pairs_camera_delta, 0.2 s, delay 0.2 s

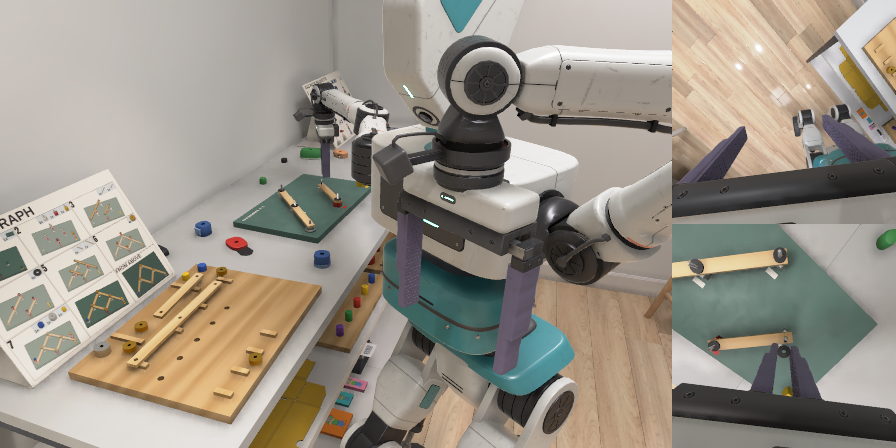R -34 -172 1712, 2 90 43, -13 -42 90, 20. L 125 107 552, 1 90 43, -57 -34 74, 128. Base. Camera 1442, -2 -90 -43

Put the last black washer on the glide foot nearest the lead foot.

R: position x=-4 y=+1 z=+0 rotation rx=+0.1 ry=-0.1 rz=+0.1 grip=-20 | L: position x=+0 y=+0 z=+0 | base forward=+0 left=+0 turn_left=+0.0
